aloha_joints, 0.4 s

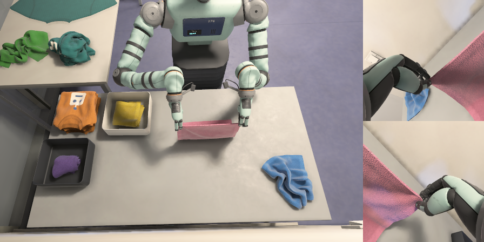R joints 65 43 -36 115 65 -115 96, 584 -125 942, 23 0 -97, 97 0 23, 0, tips 13 36 102, 18 48 105, 4 49 104. L joints 54 17 -12 114 53 -132 77, 582 131 954, 22 0 -98, -98 -1 -22, 0, tips 14 -37 102, 18 -49 105, 3 -46 103. Torso joints 175. Base. Camera 962 -99 1797, -42 -2 -91, 2 100 -3
[0.950, 0.290, -0.205, 1.995, 0.933, -2.298, 1.336, 0.00, 0.014, -0.037, 0.102, 0.018, -0.049, 0.105, 0.003, -0.046, 0.103, 1.126, 0.745, -0.634, 2.002, 1.132, -2.000, 1.677, 0.00, 0.013, 0.036, 0.102, 0.018, 0.048, 0.105, 0.004, 0.049, 0.104, 0.175, 0.000, 0.000, 0.000]

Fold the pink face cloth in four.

[0.976, 0.334, -0.246, 1.809, 0.867, -2.091, 1.246, 0.00, 0.014, -0.045, 0.099, 0.017, -0.040, 0.101, 0.003, -0.046, 0.103, 1.139, 0.699, -0.659, 1.804, 1.067, -1.836, 1.532, 0.00, 0.014, 0.045, 0.098, 0.017, 0.040, 0.101, 0.004, 0.046, 0.103, 0.175, 0.000, 0.000, 0.000]
